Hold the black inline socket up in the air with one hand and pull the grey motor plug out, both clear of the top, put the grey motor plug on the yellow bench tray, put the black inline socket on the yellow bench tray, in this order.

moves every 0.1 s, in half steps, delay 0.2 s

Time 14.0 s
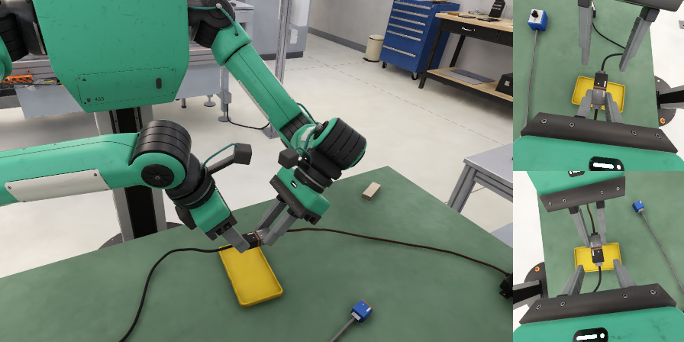C533 R493602356547586522543500410056e376573348 L504609360444579474458500591024e532604459

R509520508
R504510505
hold
hold
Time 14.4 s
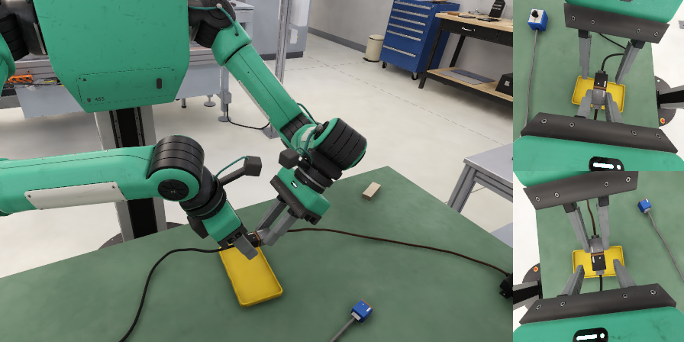C533 R497608358546586523544500410056e379576350 L504609360444579474458500591024e532604459

R497496503500500500460
R497498503500500500460
R497498500500500500460
R497498503500498500475
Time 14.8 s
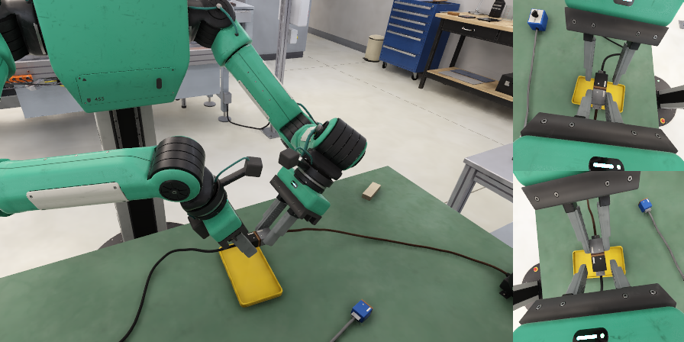C533 R497608358546586523544500410033e379576350 L504609360444579474458500591024e532604459

hold
hold
L504498502
L508498504500500497500
R495498504498500501500 L512498505
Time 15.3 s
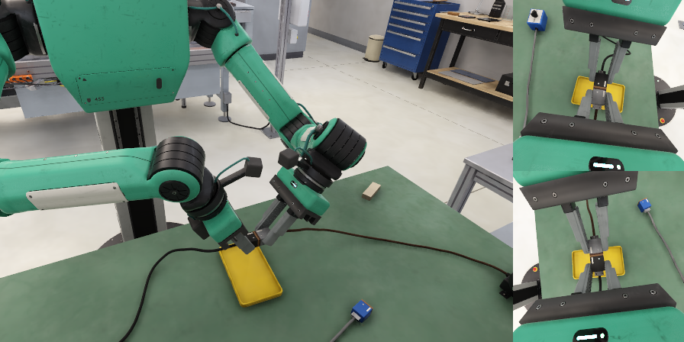C533 R497608357546586523544500410024e379576350 L504609360444579474458500591024e532604459

R494498502 L515498506
R493498501498498504500 L519498508502498496500
L522498508
R487498497 L522498508
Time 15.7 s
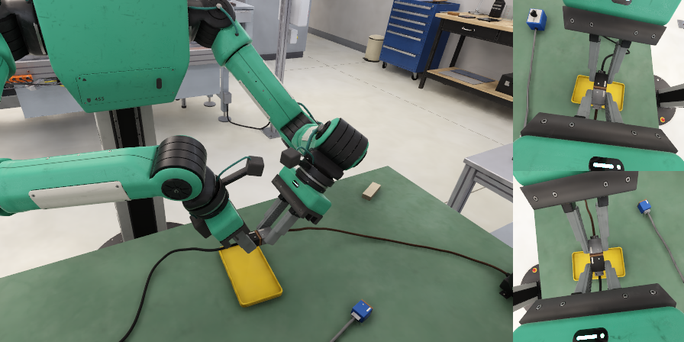C533 R498608358547586522543500410024e380576351 L505609361444579475459500591024e533604460

L525498508
L529498510
R483498496499500506500 L532498510
L533498512
